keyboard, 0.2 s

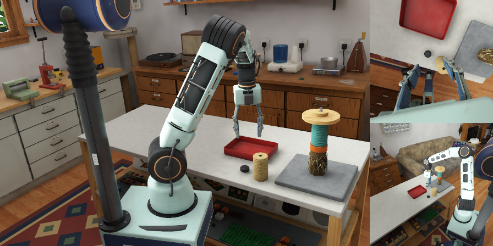R 193 548 1182, 0 100 0, 100 0 -6, 70. Base. Camera 726, -4 38 92, 100 9 0

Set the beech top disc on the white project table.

> d16 r46 s5 e8
